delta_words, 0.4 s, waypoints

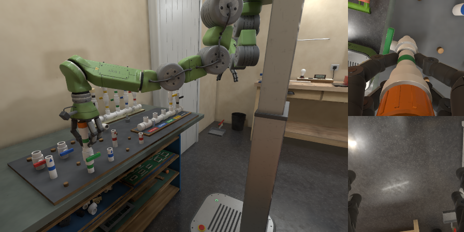R 416 169 1420, 0 100 0, -74 0 67, 126, tips 18 -74 147, 18 74 147, -18 74 147, -18 -74 147. L -313 285 589, 0 100 0, -95 1 31, 15, tips 19 16 146, 18 -16 146, -18 -6 143, -18 8 143. Base. Camera 417, 0 31 95, 100 2 0

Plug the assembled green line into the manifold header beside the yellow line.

R left 1 tipaway 0m500500500 L right 4 down 19 away 2 tipright 1 close 15t500492497i500513496m500502499r500497499 B500500500
